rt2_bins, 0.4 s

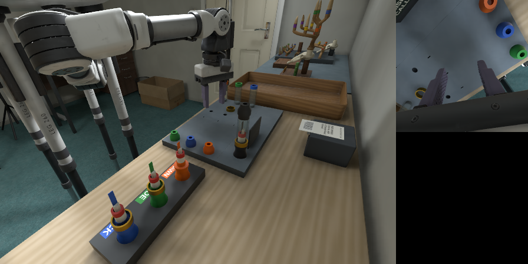R 657 169 140, 0 0 -100, -45 -89 0, 50. Camera 947 -325 387, -50 68 -54, 82 57 -4

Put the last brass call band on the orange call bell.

0 117 203 106 128 127 99 139
